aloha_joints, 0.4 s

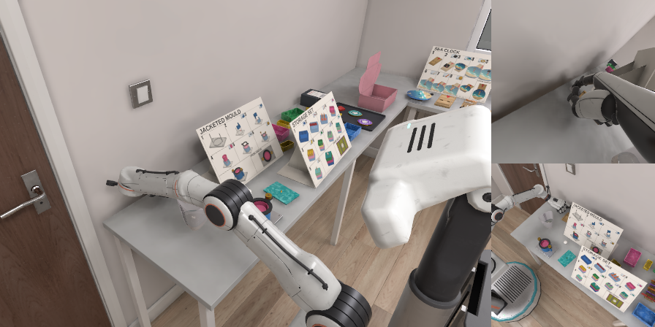R joints 0 56 55 -71 72 73, 854 -152 -1, 6 -16 -99, 34 -92 17, 0, tips 47 111 134, 41 156 172, 8 57 91, -14 53 83, -31 53 78. Torso joints 368. Base. Camera -30 474 879, 50 -66 -56, -80 -61 1
[-0.006, 0.970, 0.968, -1.246, 1.257, 1.273, 0.00, 0.047, 0.111, 0.134, 0.041, 0.156, 0.172, 0.008, 0.057, 0.091, -0.014, 0.053, 0.083, -0.031, 0.053, 0.078, 0.368, 0.000, 0.000, 0.000]

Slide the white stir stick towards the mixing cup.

[-0.086, 0.959, 0.987, -1.250, 1.325, 1.297, 0.00, 0.047, 0.110, 0.134, 0.041, 0.152, 0.173, 0.008, 0.057, 0.091, -0.014, 0.053, 0.084, -0.031, 0.054, 0.078, 0.368, 0.000, 0.000, 0.000]
